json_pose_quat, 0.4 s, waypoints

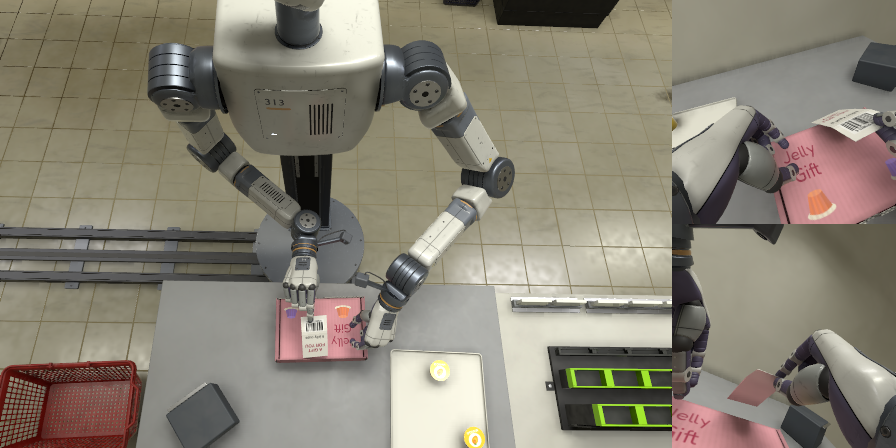R 441 2 961, 87 1 -49, 48 -12 87, 0, tips 15 42 124, 17 52 125, 6 45 63, -10 43 56, -22 42 51. L 476 107 905, -4 -47 -88, -100 4 3, 12, tips 15 -27 124, 15 -66 125, 6 -43 74, -10 -40 66, -21 -39 59. Base. Camera 635 17 1987, -38 5 -92, 4 100 4
{"right": {"position": [0.441, 0.002, 0.961], "rotation": [0.333, 0.641, 0.576, 0.383], "gripper": 0.000, "thumb": [0.015, 0.042, 0.124], "index": [0.017, 0.052, 0.125], "middle": [0.006, 0.045, 0.063], "ring": [-0.010, 0.043, 0.056], "little": [-0.022, 0.042, 0.051]}, "left": {"position": [0.476, 0.107, 0.905], "rotation": [0.184, 0.675, -0.697, 0.158], "gripper": 0.012, "thumb": [0.015, -0.027, 0.124], "index": [0.015, -0.066, 0.125], "middle": [0.006, -0.043, 0.074], "ring": [-0.010, -0.040, 0.066], "little": [-0.021, -0.039, 0.059]}, "base": [0.000, 0.000, 0.000]}

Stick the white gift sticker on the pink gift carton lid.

{"right": {"position": [0.432, 0.020, 0.959], "rotation": [0.339, 0.650, 0.566, 0.377], "thumb": [0.017, 0.051, 0.121], "index": [0.018, 0.042, 0.121], "little": [-0.021, 0.041, 0.051]}, "left": {"middle": [0.006, -0.043, 0.075], "little": [-0.021, -0.039, 0.060]}}
